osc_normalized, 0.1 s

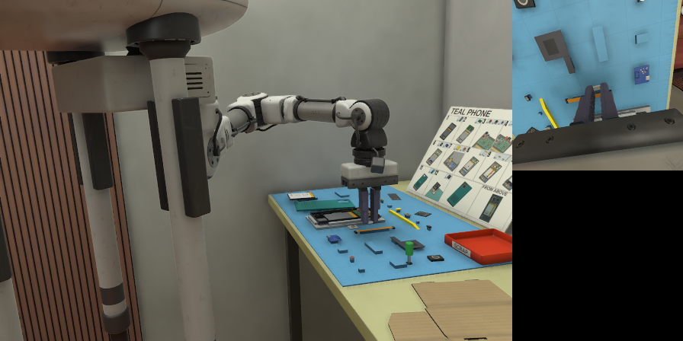R 546 -224 51, 0 0 -100, -80 60 0, 11. Base. Camera -228 -652 346, 69 69 -20, 70 -72 -6

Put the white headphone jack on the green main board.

[0.141, 0.064, -0.012, 0.000, 0.000, 0.000, 0.85, 0.000, 0.000, 0.000]
